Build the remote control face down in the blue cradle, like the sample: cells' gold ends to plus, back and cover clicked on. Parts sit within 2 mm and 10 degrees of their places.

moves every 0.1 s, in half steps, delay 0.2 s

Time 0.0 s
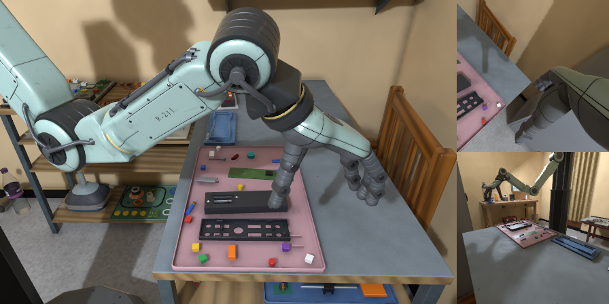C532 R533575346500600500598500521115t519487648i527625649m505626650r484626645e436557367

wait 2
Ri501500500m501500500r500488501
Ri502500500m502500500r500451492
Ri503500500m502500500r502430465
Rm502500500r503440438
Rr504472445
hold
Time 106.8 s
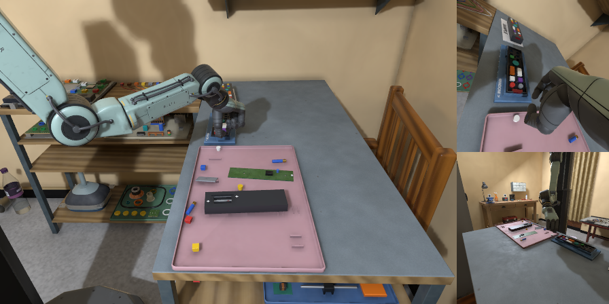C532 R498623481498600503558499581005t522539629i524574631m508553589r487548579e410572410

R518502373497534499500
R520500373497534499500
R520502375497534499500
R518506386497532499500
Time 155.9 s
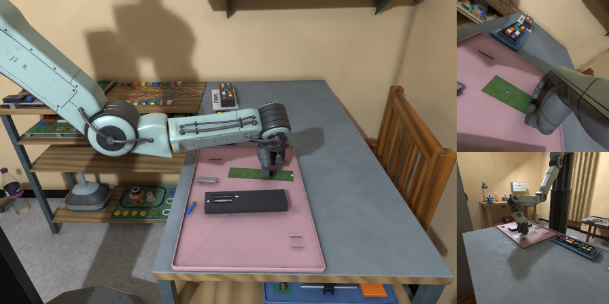C532 R526633442500600502522498598006t522538628i524575631m508552590r486548580e440571400

hold
R500500500t500501501i500498500
Rt500504501i500495500
Rt500504500i500495500
Rt501504500i501494500
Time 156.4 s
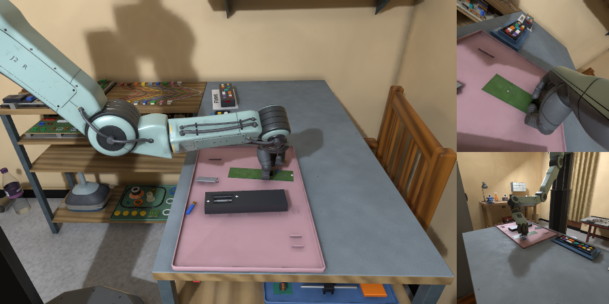C532 R526634442500600502522498598005t522538628i524574631m508552590r486548580e440571400

Rt501503500i501494500
Rt500500499i500498499
Rt501503497i501496497m500500498r500500498
Rt500506496i501493496m500500496r500500497
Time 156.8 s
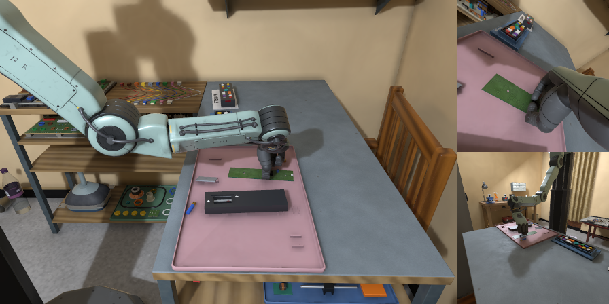C532 R526634442500600502522498598000t522541630i524569632m508552590r486548580e440571400

Rt500507497r500500496
Rt500508497m500500496r500500496
Rt501509497i502492496m500500497
R501498502t501509496m500500497r500501497
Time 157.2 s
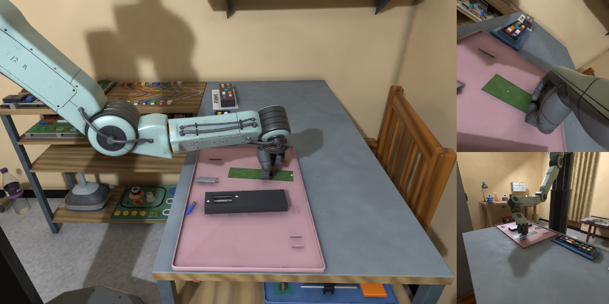C532 R526634442500600502522498598000t522541629i524569631m508552586r486548577e440571400

R498486505500502500500t501510496i501491495m500500497
R494470513500506500500
R486456532500518500500t502511495i502490494m500501497r500501498
R476446553500530500500
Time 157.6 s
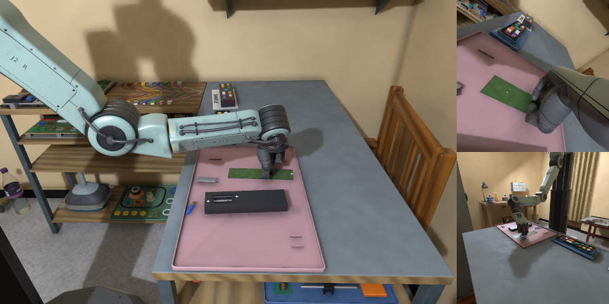C532 R526633443500600502523498597000t522541629i525569632m508552582r486549573e439571400

R467456571500538500500t502512494i502489494m500501498r500501498
R463476583500544500500
R461492590500548500500t502513493i502488493m500500498r500501498
R462498587500548500500
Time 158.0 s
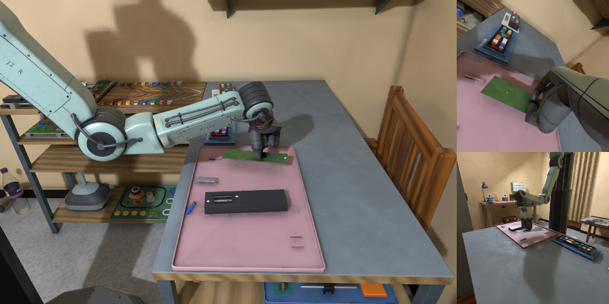C532 R521622453501600502542498591000t522541629i525569632m508553579r486550571e430577404

R463500583500546500500t502514493i503486492
R463498583500546500500
R463500583502546499500m500501499r500500499
R463500583502546499500
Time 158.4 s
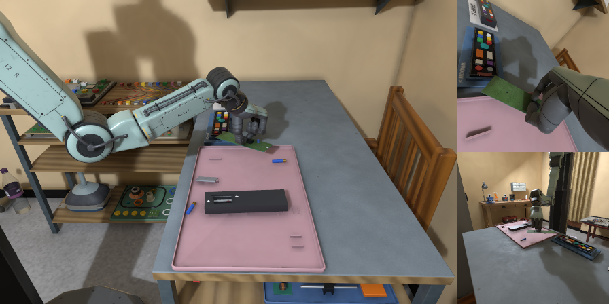C532 R513621472501600501572499570000t522541629i525569632m508553578r486551569e418581411

R463500583500546500500
R464500584499546498500
R464500584500546500500
R462500587500548500500
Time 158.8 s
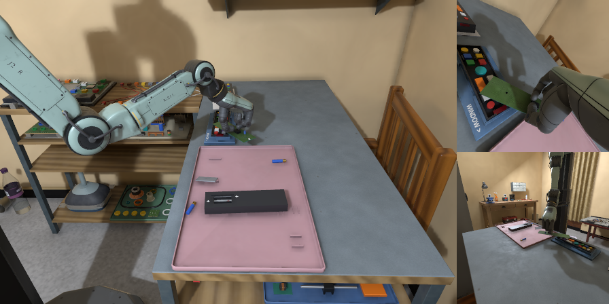C532 R506621488501600501589499545001t522541629i526568632m508554577r486551568e413581420

R462500585500548500500
R465506576500542500500
R473512558500532500500
R486516532500520500500
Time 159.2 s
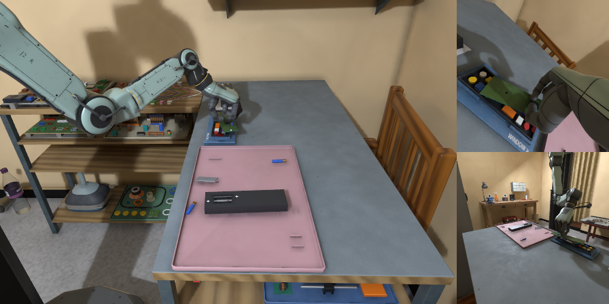C532 R496622509502600500600498506001t522541629i526568632m508554577r486551568e413575435

R494514513t502515492m500500499r500501499
R499508503
R500502500
hold
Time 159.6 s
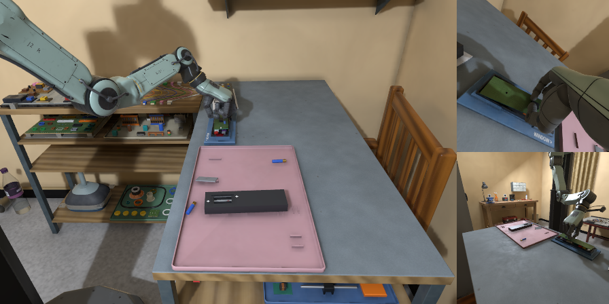C532 R492625518502600499599498489001t522541629i526568632m508554577r486551568e414570445

hold
hold
R499500498504504501500
R499500498507506502500
R501502497508506504500
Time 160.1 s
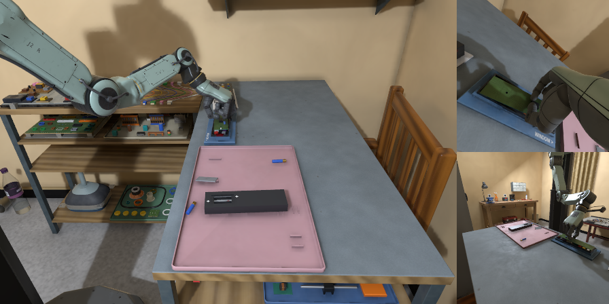C532 R492625518502600500599498489001t522541629i526568632m508554576r486552567e414570445

R501504497507506502500
R500506500504504501500
R500508500
R500506500
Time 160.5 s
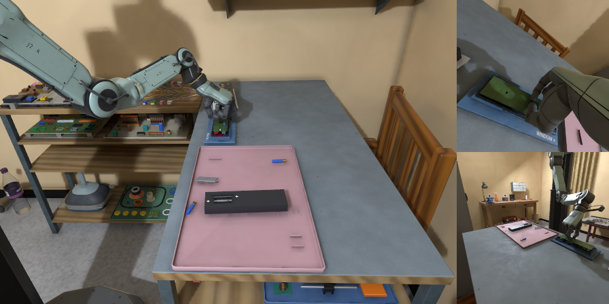C532 R492626517500600505599501485001t522541629i526568632m508554576r486552567e414570443

R500504500
R500504500
hold
hold
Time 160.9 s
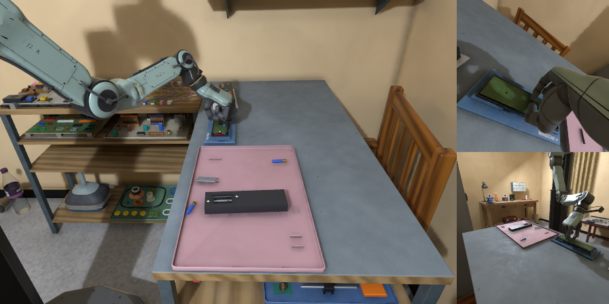C532 R492627518500600506599501484001t522541629i526568632m508554576r486552567e414570443

hold
Rt501508496i500493496
Rt500499500i500499500
Ri500501500
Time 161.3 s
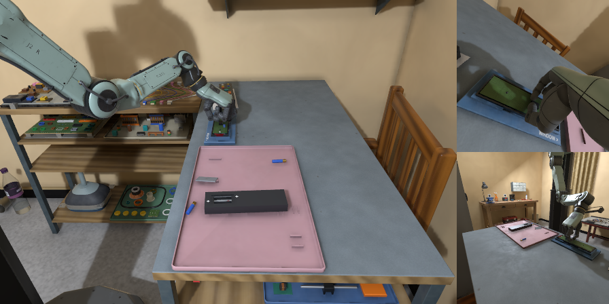C532 R492627518500600506599501484001t522541629i526568632m508554576r486552567e414570443

hold
Rt500499500i500502500
Rt500496500i499505500m500499505r500498504
Ri499506499m500499507r500497508
Rt500498500i499504499m500500507r500497508
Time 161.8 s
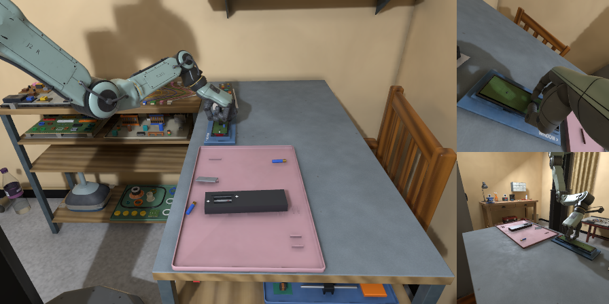C532 R492627518500600506599501484002t522540629i525570632m508554576r486552567e414570443

Rm500500507r500499507
Ri499500500m500499506r500499505
Rm500499505
Rr500500502
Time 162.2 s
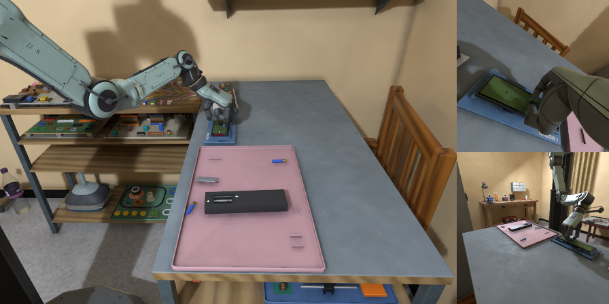C532 R492627518500600506599501484007t522538629i524575631m508553585r486549577e414570443

R500496500
R500490500m500500501
R500478500
R500462500
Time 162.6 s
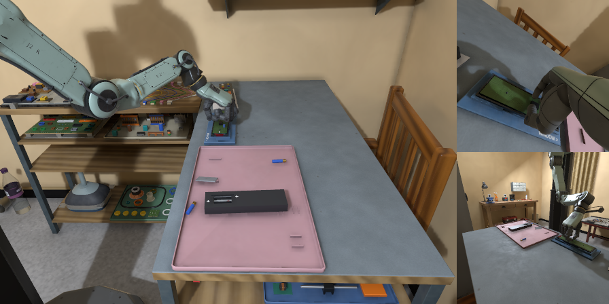C532 R492627518500600506599501484007t522538629i524575631m508552589r486548580e413570443

R500460500
R500472500
R500486500
R500494500
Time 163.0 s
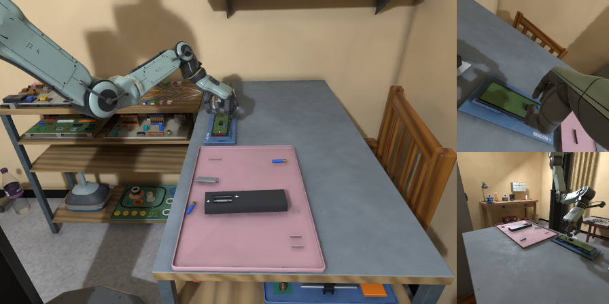C532 R492620518500600506599501484007t522538629i524575631m508552589r486549580e414570443

hold
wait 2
Rt500497505i499505507m499500505
Rt500483515i500520517m498505524
Rt501467519i503537518m497531550
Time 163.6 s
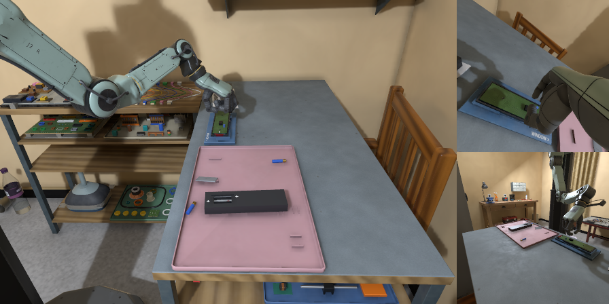C532 R492618518500600506599501484007t522538629i524575631m508552590r486549580e414570444

Rt499458513i504541510m500560553
Rt498467504i505525502m502561533
Rt497483499i505513498m502544510
Rt498493498m501521500
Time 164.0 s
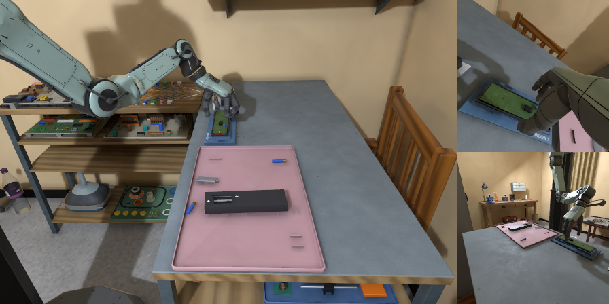C532 R492619518500600506599501484088t522499650i526619651m506594647r486549580e414570444

hold
Rt499503501i501500500m500499500
R501494496500498500500t500508501i501496500m500493500
R502486489500496500500t500511501i501492500m500490500
